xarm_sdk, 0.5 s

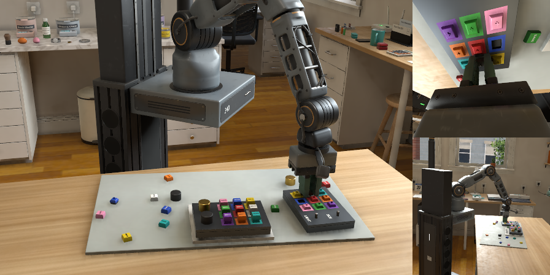R 470 -241 843, 0 0 -100, -82 -58 0, 14. Base. Camera 664 -1268 1392, -38 84 -38, 91 41 1
arm.set_servo_cartesian([470.3, -240.8, 843.4, 179.9, 0.1, -54.6])
arm.set_gripper_position(129)
base.move(0.0, 0.0, 0.0)

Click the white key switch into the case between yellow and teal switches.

arm.set_servo_cartesian([470.3, -240.2, 845.6, 179.9, 0.1, -54.1])
arm.set_gripper_position(265)
